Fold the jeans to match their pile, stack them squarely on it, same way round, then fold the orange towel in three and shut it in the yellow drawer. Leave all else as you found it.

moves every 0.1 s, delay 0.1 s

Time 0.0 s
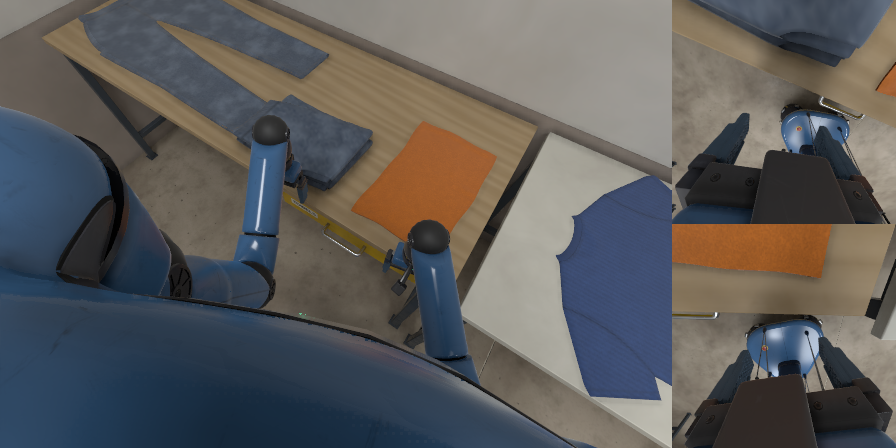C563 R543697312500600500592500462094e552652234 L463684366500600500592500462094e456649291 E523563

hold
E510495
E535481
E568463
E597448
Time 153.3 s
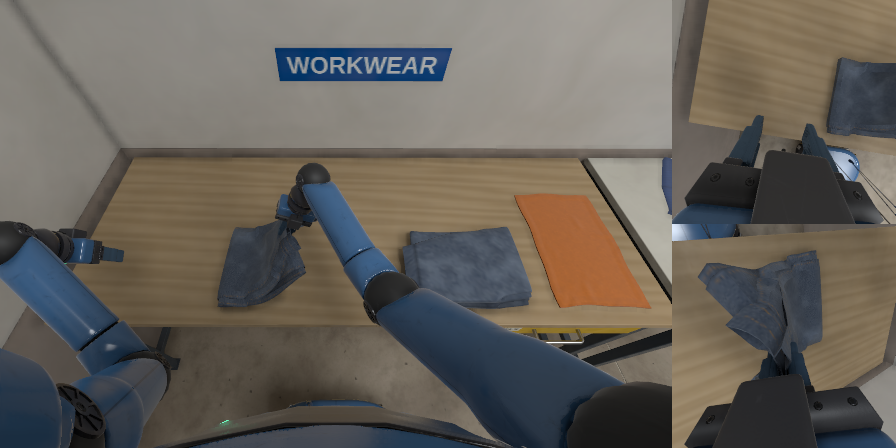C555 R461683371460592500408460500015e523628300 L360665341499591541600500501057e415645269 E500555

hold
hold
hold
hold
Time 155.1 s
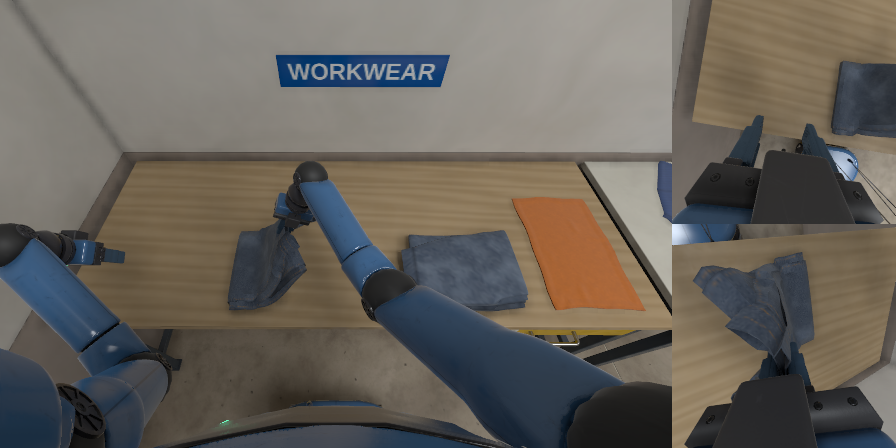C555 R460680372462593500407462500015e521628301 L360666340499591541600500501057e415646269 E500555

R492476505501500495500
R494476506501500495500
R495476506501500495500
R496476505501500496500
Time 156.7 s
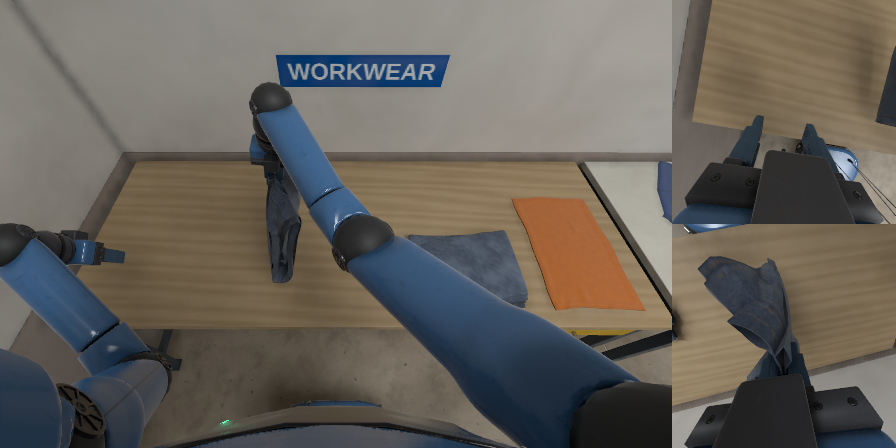C555 R460644384487599508401487499015e509605313 L360666340499591541600500501057e415646269 E500555

R503491501
hold
R501497499
hold
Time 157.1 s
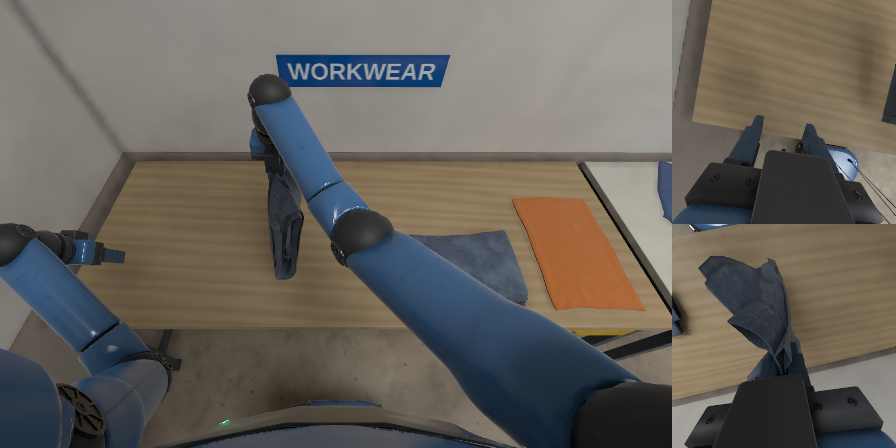C555 R461642385489599508401489499015e509603314 L360666340499591541600500501057e415646269 E500555

hold
hold
hold
hold
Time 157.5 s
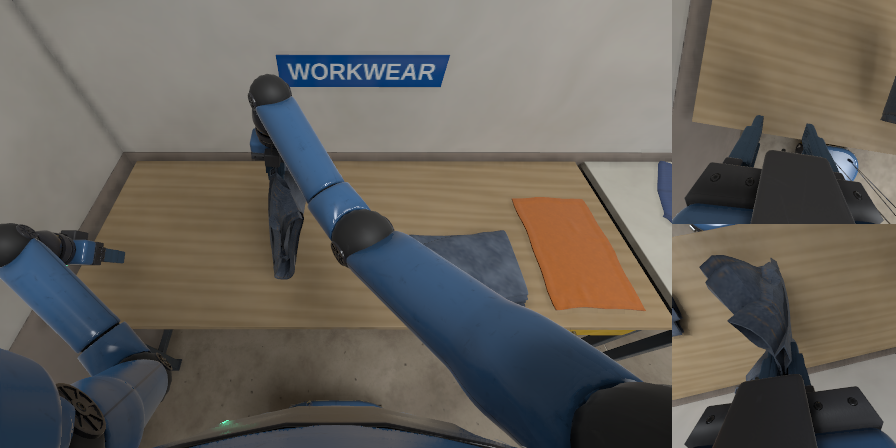C555 R461642385489599508401489499015e509603314 L360666340499591541600500501057e415646269 E500555

R500497499
hold
hold
hold
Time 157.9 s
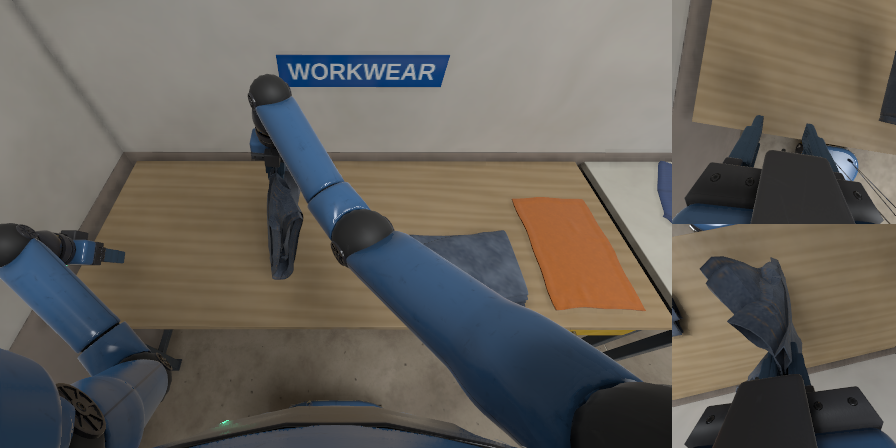C555 R461642385489599508401489499015e509603314 L360666340499591541600500501057e415646269 E500555

hold
hold
hold
hold
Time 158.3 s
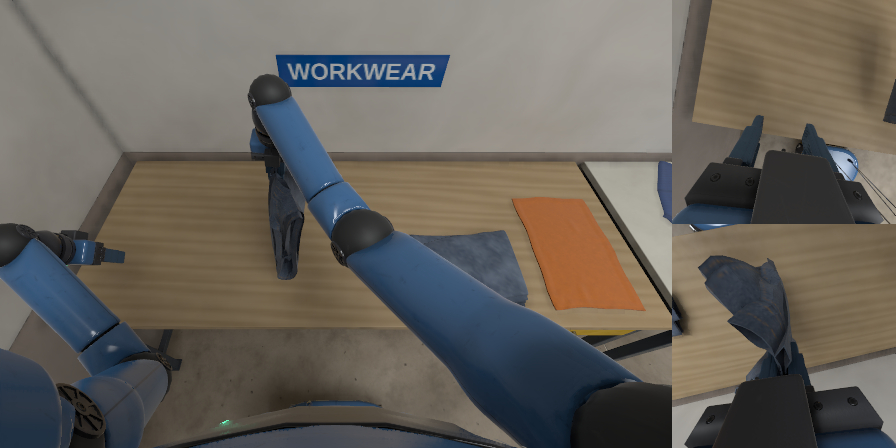C555 R461642385489599508401489499015e509603314 L360666340499591541600500501057e415646269 E500555

hold
hold
hold
hold
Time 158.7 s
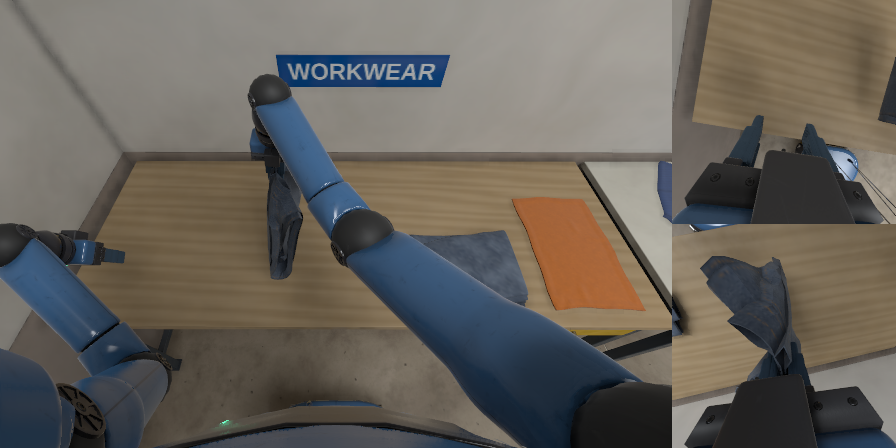C555 R461642385489599508401489499015e509603314 L360666340499591541600500501057e415646269 E500555

hold
hold
hold
hold
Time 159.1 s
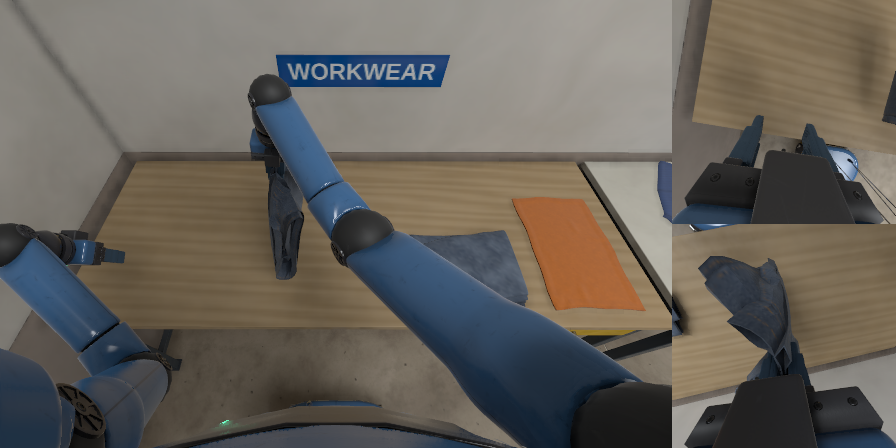C555 R461642385489599508401489499015e509603314 L360666340499591541600500501057e415646269 E500555

hold
hold
hold
hold
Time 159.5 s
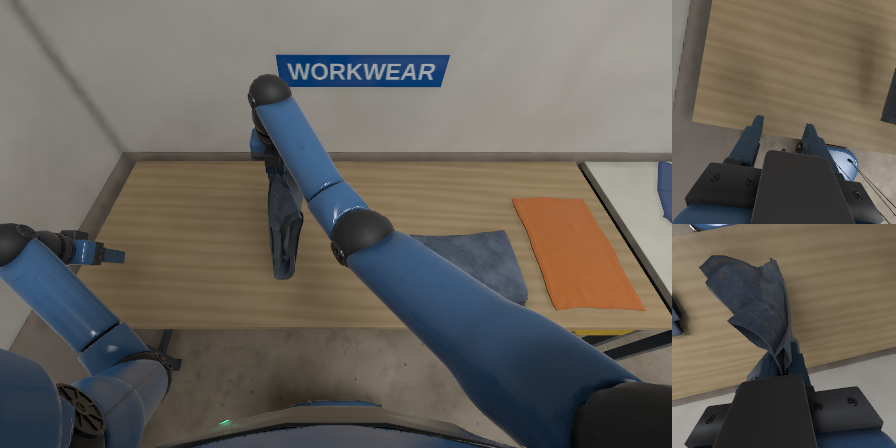C555 R461642385489599508401489499015e509603314 L360666340499591541600500501057e415646269 E500555

hold
hold
hold
hold
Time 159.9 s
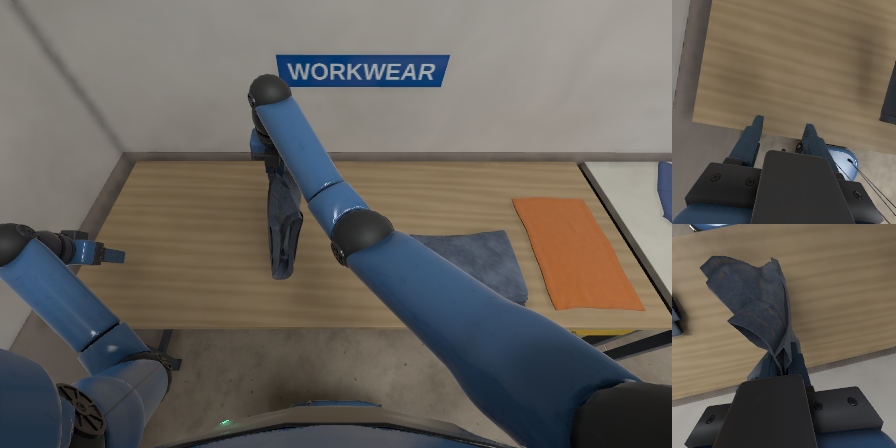C555 R461642385489599508401489499015e509603314 L360666340499591541600500501057e415646269 E500555

hold
hold
hold
hold
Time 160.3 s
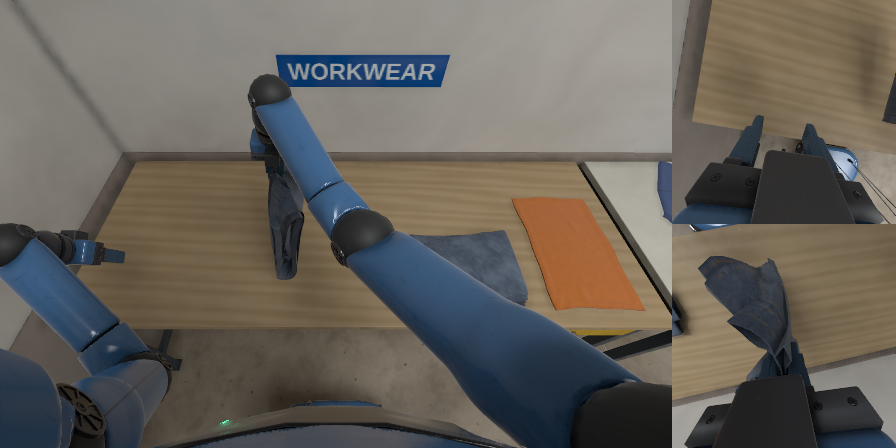C555 R461642385489599508401489499015e509603314 L360666340499591541600500501057e415646269 E500555

hold
hold
hold
hold
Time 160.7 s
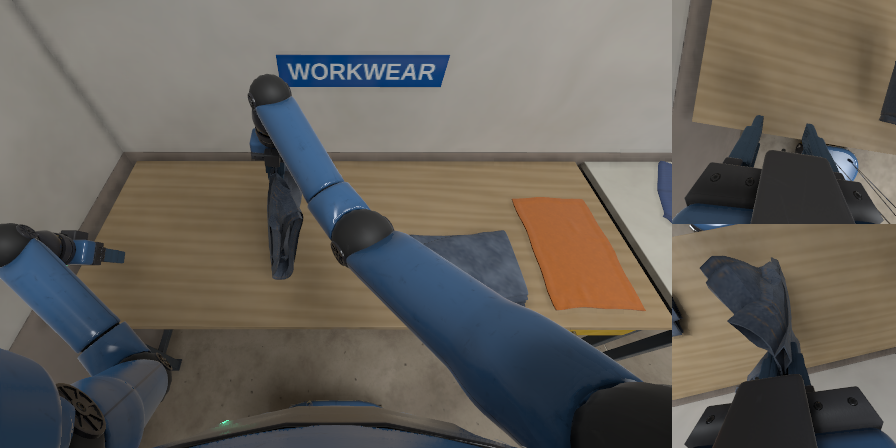C555 R461642385489599508401489499015e509603314 L360666340499591541600500501057e415646269 E500555

hold
hold
hold
hold
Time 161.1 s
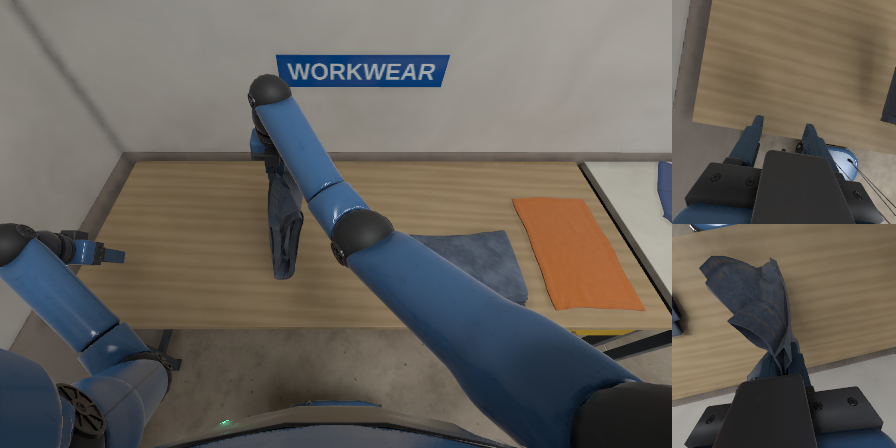C555 R461642385489599508401489499015e509603314 L360666340499591541600500501057e415646269 E500555

hold
hold
R506496502501502500500
R513495505501505500500
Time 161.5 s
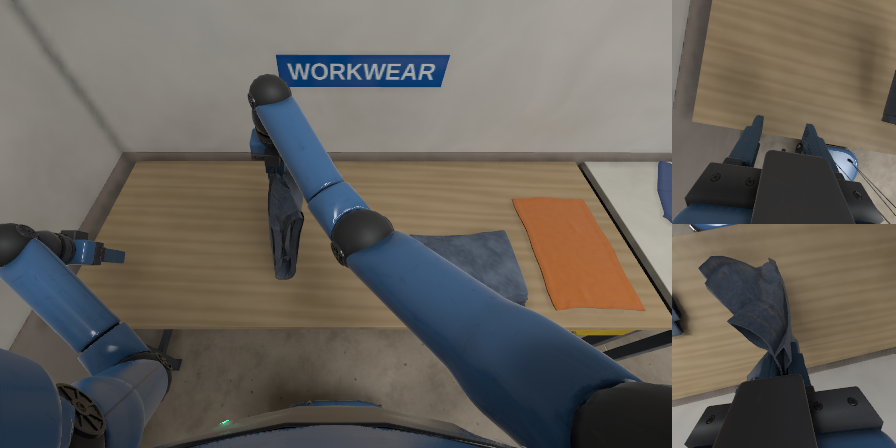C555 R461642385489599509401489500015e509603314 L360666340499591541600500501057e415646269 E500555

R521493508502508500500
R526493510502510499500
R528493511502510499500
R529492511502510499500
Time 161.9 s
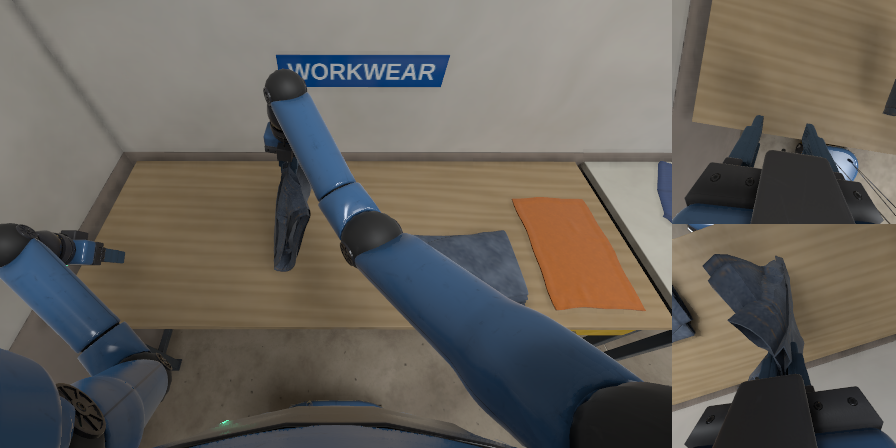C555 R470640389491599512401489512015e512606315 L360666340499591541600500501057e415646269 E500555

R528493510502511500500
R527494509502511500500
R527495508502511499500
R527495508502511500500
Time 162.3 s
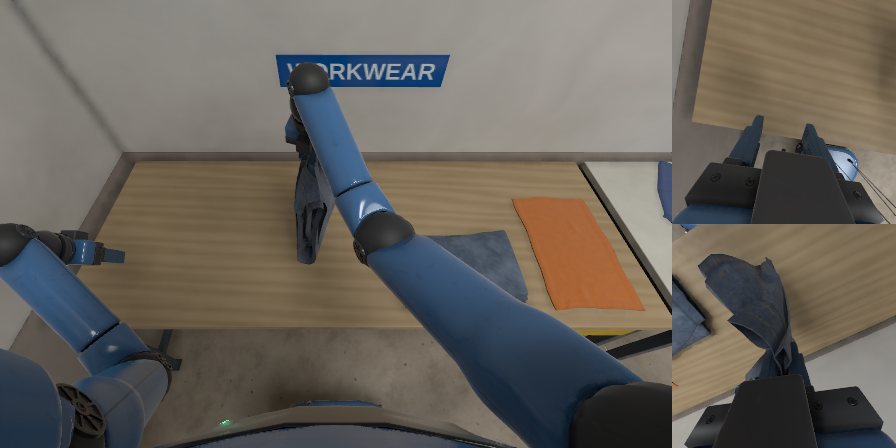C555 R482638394493598516404489527015e518608316 L360666340499591541600500501057e415646269 E500555

R526495507501512501500
R527496507501514501500
R527497507501514501500
R526497507501513502500
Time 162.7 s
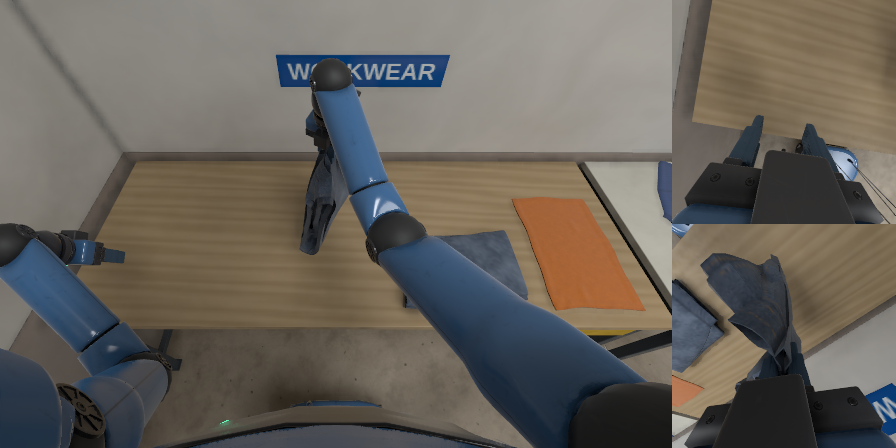C555 R494637398496598519411488544015e523610317 L360666340499591541600500501057e415646269 E500555

R526496506501514502500
R526496506501514502500
R526496506501514502500
R526496506501514502500
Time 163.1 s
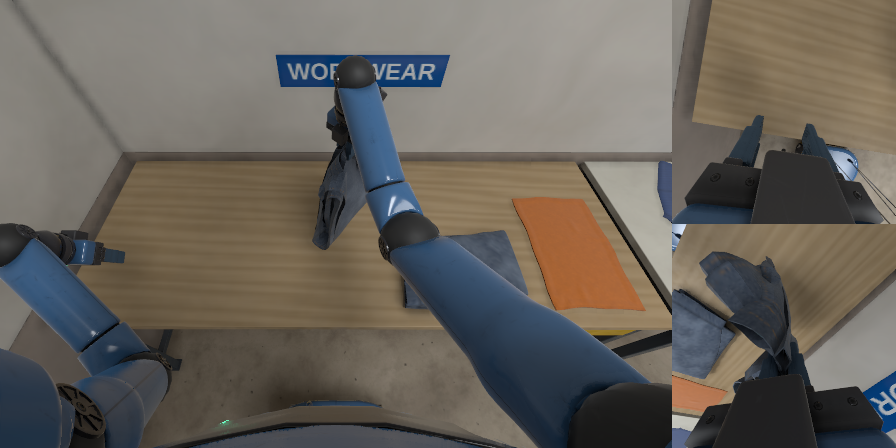C555 R507637401497598521424484563014e530611319 L360666340499591541600500501057e415646269 E500555

R526497505501513501500
R526497504501513501500
R526497503501514502500
R525497503501514502500
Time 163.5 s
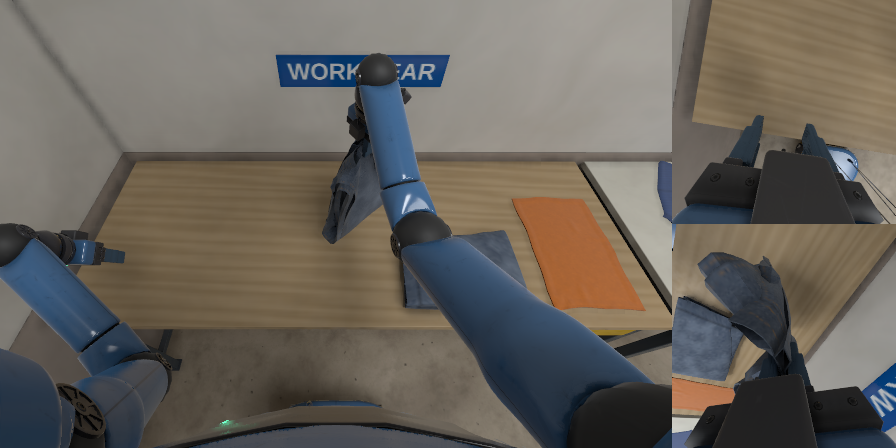C555 R517637404499598522437482575014e534612319 L360666340499591541600500501057e415646269 E500555

R525497501501514502500
R526497500501514502500
R526497499501513502500 L500499499
R526497499501513502500
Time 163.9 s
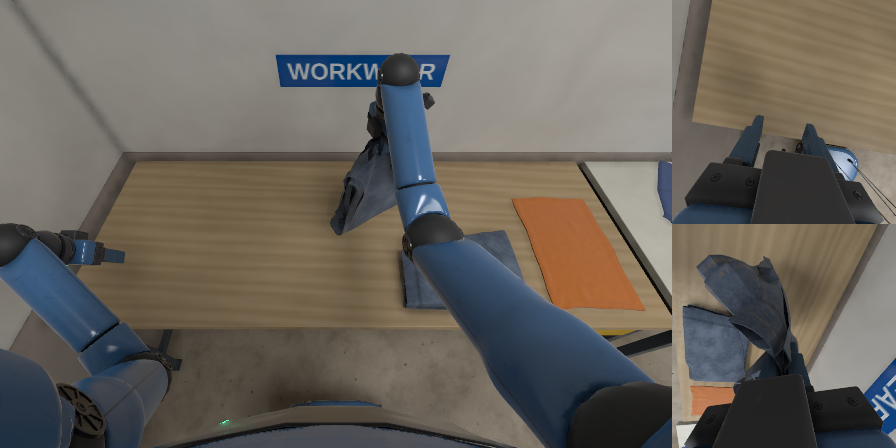C555 R528637405500597523454480587014e539614319 L360666340499591541600500501057e415646269 E500555

R525497498500514502500
R525497498500514502500
R525497499501513503500
R525497498501513503500
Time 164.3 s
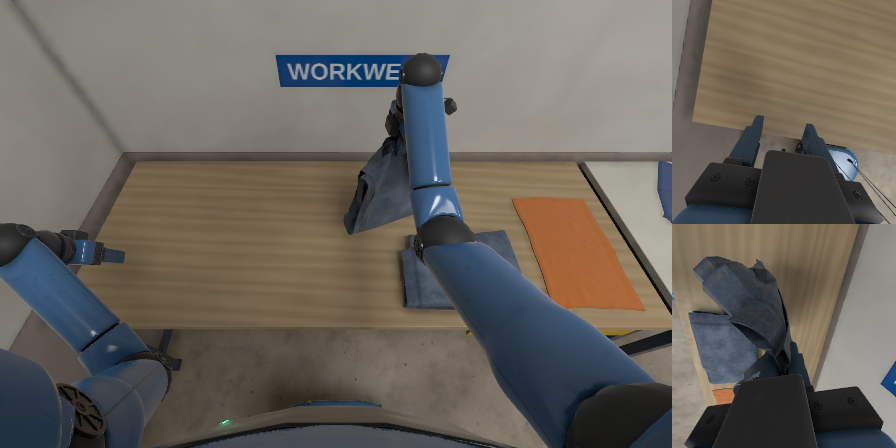C555 R541637405501597523476478594014e546615319 L360666340499591541600500501057e415646269 E500555

R525497498501514502500
R525497498501514502500
R525497498501514503500
R525497497500513503500
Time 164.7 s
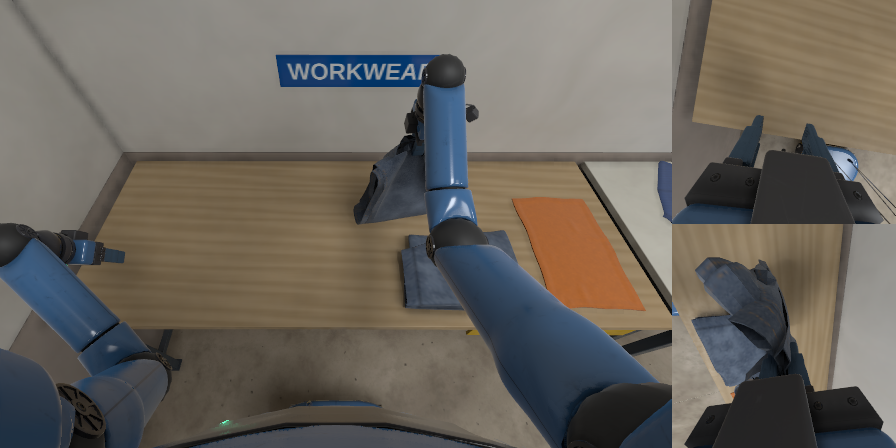C555 R551637404502597524494477597014e550616319 L360666340499591541600500501057e415646269 E500555

R525497497500513502500
R525497498501514502500
R525497497501514503500
R525497497501513503500
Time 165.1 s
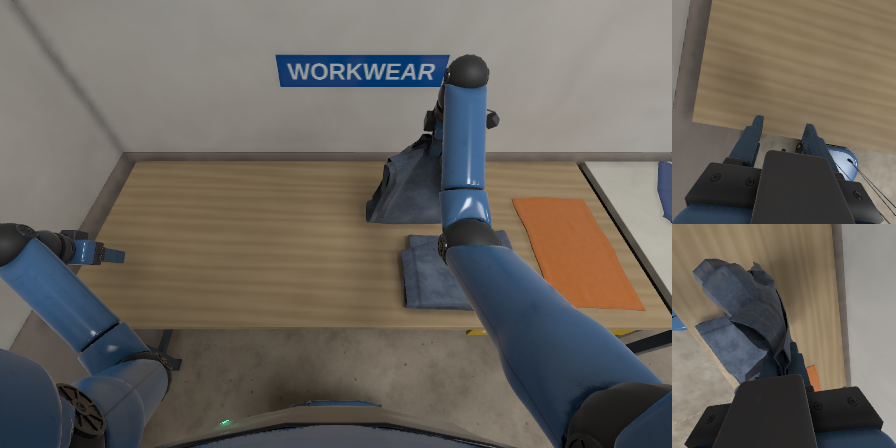C555 R563637404503597523517477596014e557616319 L360666340499591541600500501057e415646269 E500555

R526497497501513502500
R526497497501514502500
R525497497501514503500
R526497496501514503500
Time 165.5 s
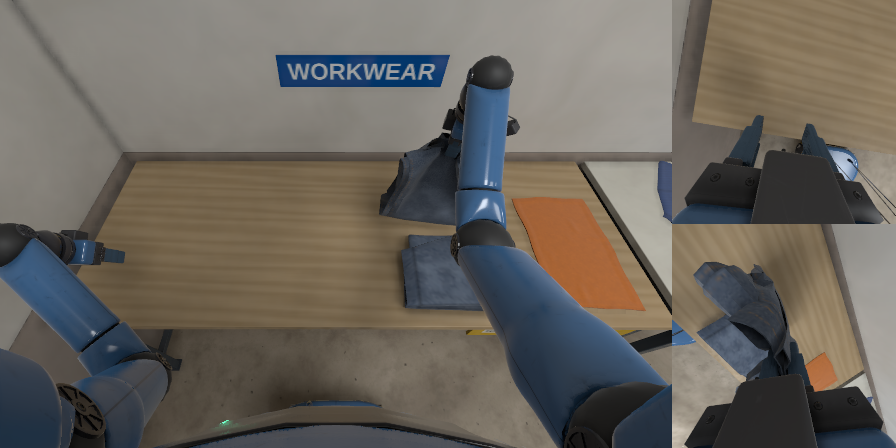C555 R575637403504597523537477590014e562616318 L360666340499591541600500501057e415646269 E500555

R526497496500514502500
R526497495500513502500
R526497494501513501500
R527497492501514501500
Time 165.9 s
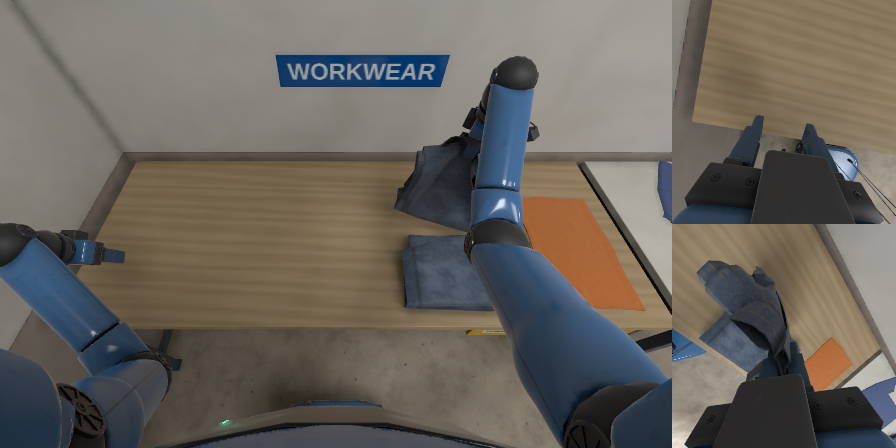C555 R587637401506597522555478581014e568615318 L360666340499591541600500501057e415646269 E500555

R527497491501514501500
R527497490500514501500
R528497488500514501500
R528497487501514501500
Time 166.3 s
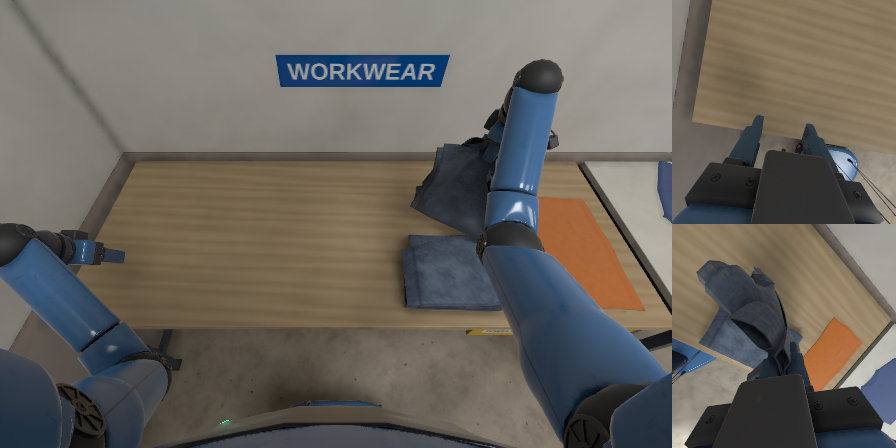C555 R599637397509597520571479568014e573615316 L360666340499591541600500501057e415646269 E500555

R527498487501514501500
R527498486501514501500
R527497485500513502500
R527497484500513502500
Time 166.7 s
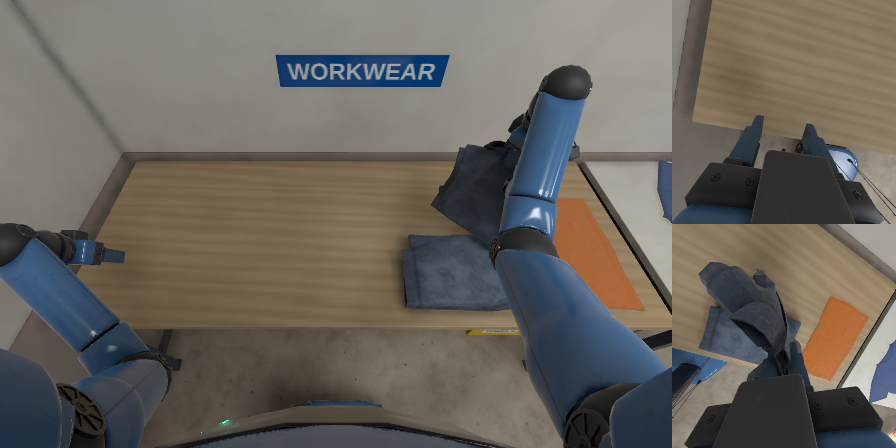C555 R610637393512597519582480554014e577616314 L360666340499591541600500501057e415646269 E500555

R526498484501514501500
R526498485501514501500
R525498485500514501500
R525498484500513500500
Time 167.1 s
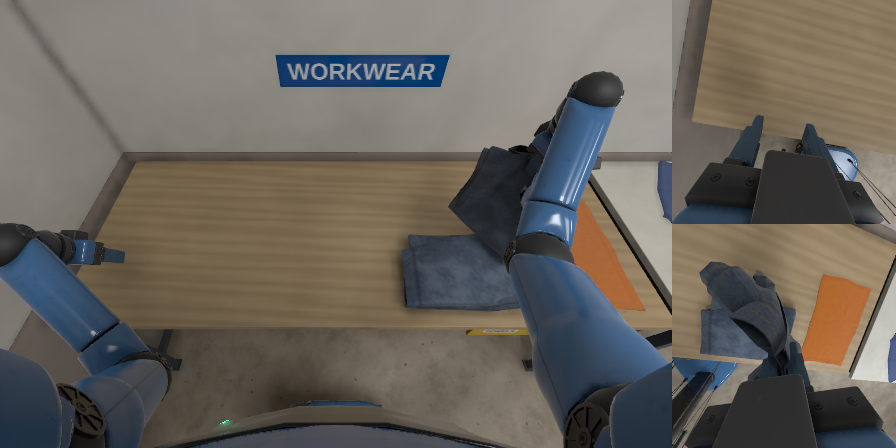C555 R622638386513598517591482536014e583617312 L360666340499591541600500501057e415646269 E500555

R524499484500512499500
R524499483499511499500
R523499482499511500500
R523498481500512500500
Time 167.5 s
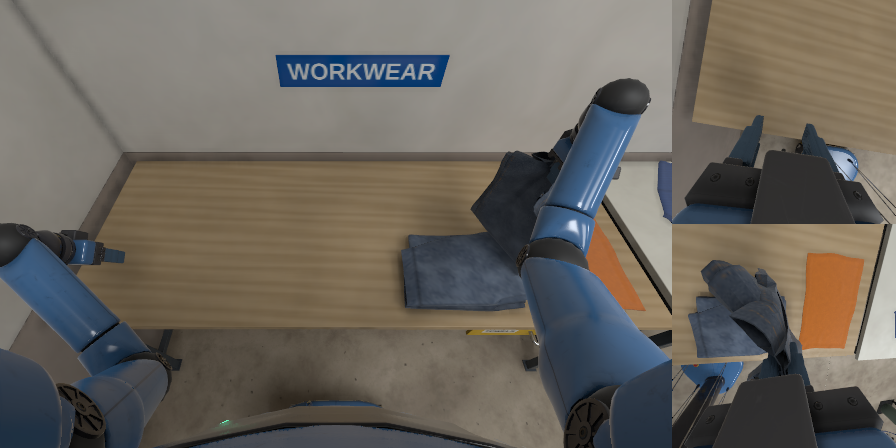C555 R633639379516598513596482520014e588617309 L360666340499591541600500501057e415646269 E500555

R523499480499512499500
R522499481499511499500
R517499484500509499500
R511499488500506499500
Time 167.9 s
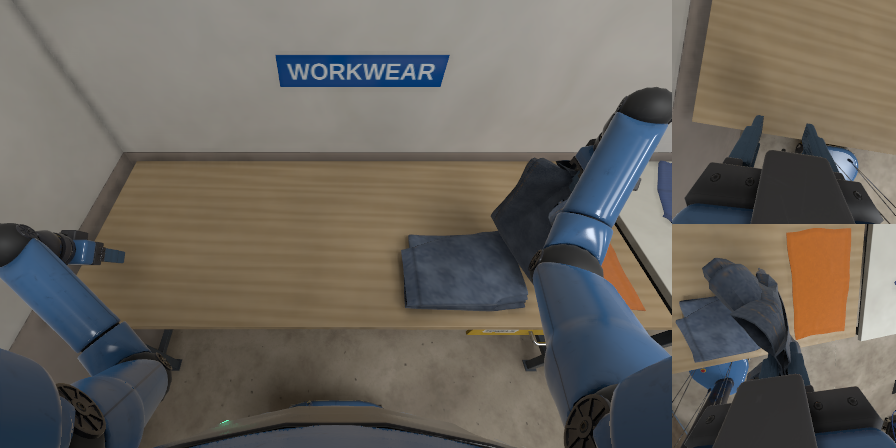C555 R643639372518598509598481504014e592617307 L360666340499591541600500501057e415646269 E500555

R506498493
R501497498500501500500
hold
hold
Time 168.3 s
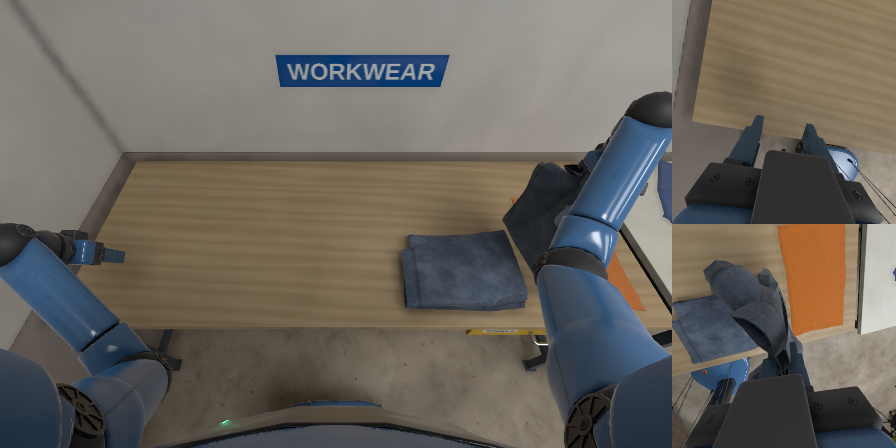C555 R645640369519598507598481500014e594617305 L360666340499591541600500501057e415646269 E500555

hold
hold
hold
hold
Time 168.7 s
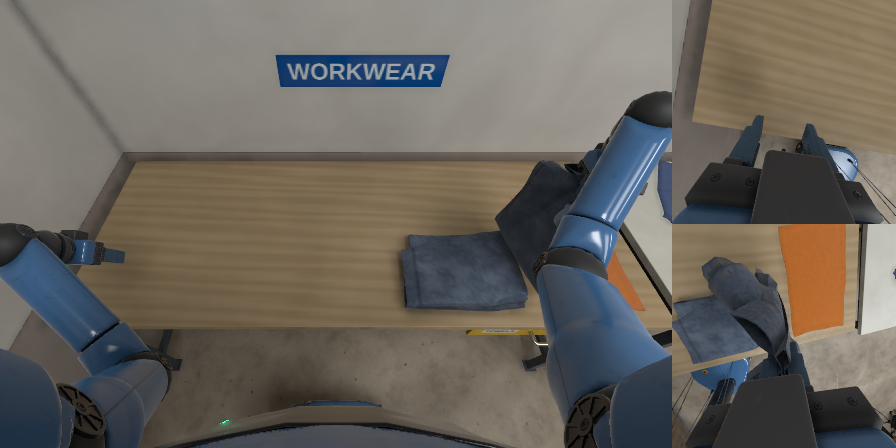C555 R645640370519598507598481500014e594617305 L360666340499591541600500501057e415646269 E500555

hold
R498496498
hold
hold
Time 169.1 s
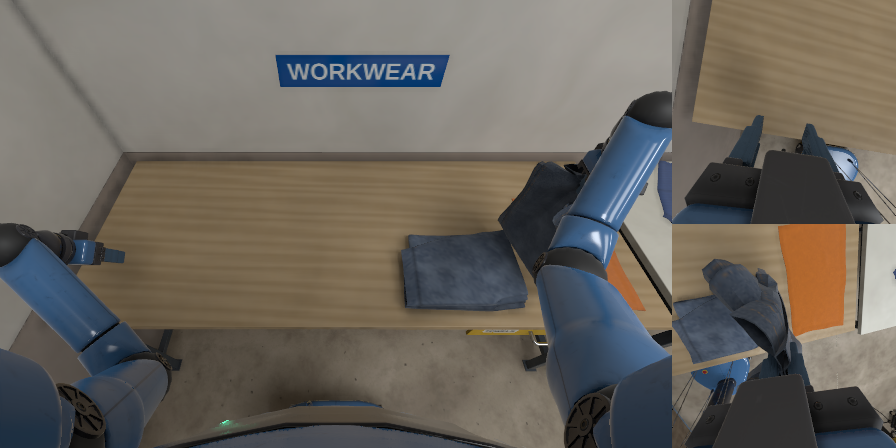C555 R645640369519598507598481500014e593617305 L360666340499591541600500501057e415646269 E500555

hold
hold
hold
hold
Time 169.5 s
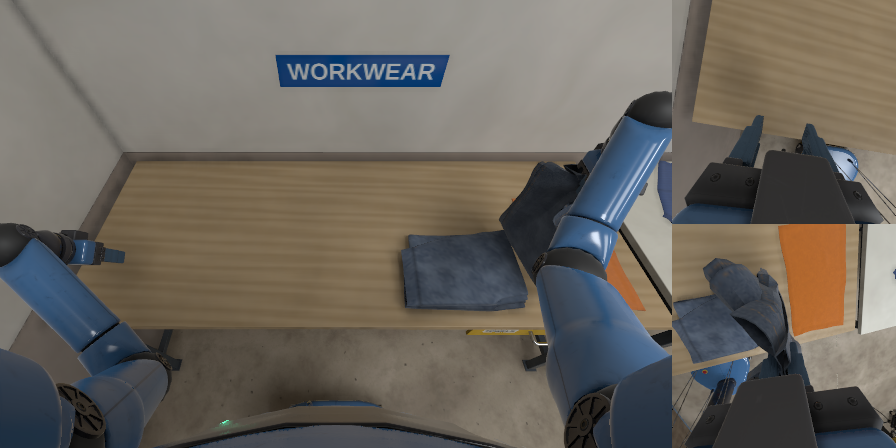C555 R645640369519598507598481500014e593617305 L360666340499591541600500501057e415646269 E500555

hold
hold
hold
hold
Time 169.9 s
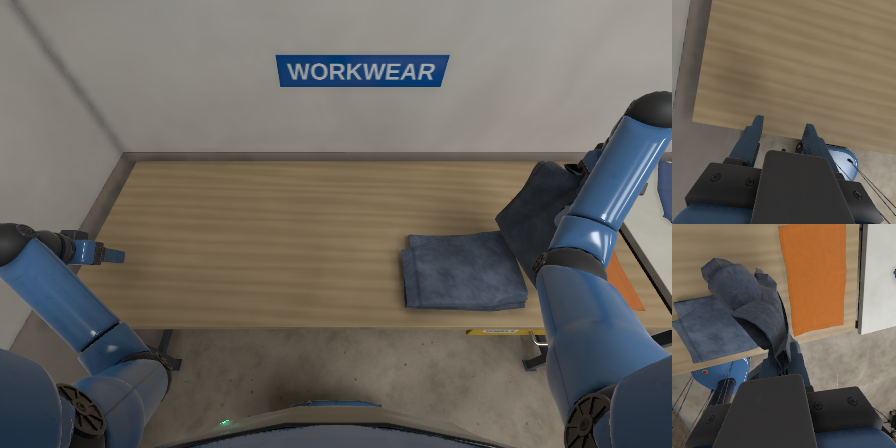C555 R645640369519598507598481500014e593617305 L360666340499591541600500501057e415646269 E500555

hold
hold
hold
hold
